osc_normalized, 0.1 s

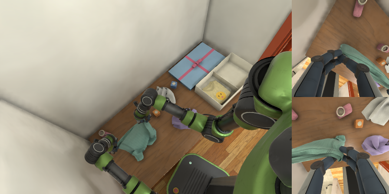R 504 -118 242, 0 0 -100, -36 -93 0, 0, tips 0 -5 146, 12 6 148, -12 4 147. L 563 105 242, -1 1 -100, 29 -96 -1, 0, tips 0 1 145, 12 -4 146, -12 -1 146. Base. Camera 185 80 1257, 35 -29 -89, -83 -54 -15

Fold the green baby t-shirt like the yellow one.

[0.000, 0.000, 0.000, 0.000, 0.000, 0.000, 1.00, 0.000, 0.000, 0.000, 0.000, 0.000, 0.000, 0.000, 0.000, 0.000, 0.000, 0.000, 0.000, 0.000, 0.000, 0.000, 1.00, 0.000, 0.000, 0.000, 0.000, 0.000, 0.000, 0.000, 0.000, 0.000, 0.000, 0.000, 0.000]
